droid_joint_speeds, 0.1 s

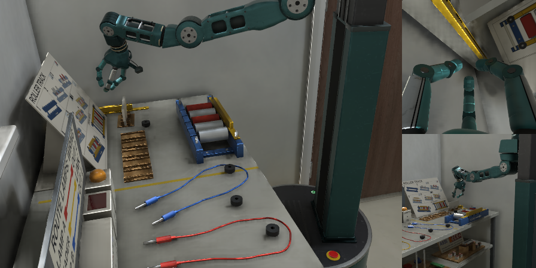R joints 2 69 35 -25 -105 -46, 738 -61 107, 47 3 -88, 63 68 37, 25, tips 0 -21 153, 18 11 152, -18 10 153. Torso joints 480. Base. Camera 277 1278 603, 8 -88 -46, -100 -7 -5

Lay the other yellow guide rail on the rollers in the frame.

[0.00, 0.01, 0.01, 0.00, -0.02, -0.01, 0.83, 0.000, 0.000, 0.000, 0.000, 0.000, 0.000, 0.000, 0.000, 0.000, -0.098, 0.000, 0.000, 0.00]
